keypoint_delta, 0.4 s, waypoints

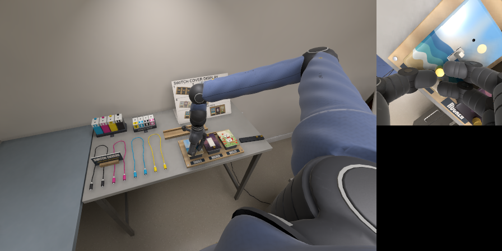R 42 719 558, -1 100 0, 48 1 87, 3, tips 0 -14 158, 15 14 160, -15 8 159. Base. Head -32 43. Camera 1640, 0 69 73, 100 0 0

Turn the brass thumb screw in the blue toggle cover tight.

R497500497496500511505500491t500504499i500496498m500499500 B500500500
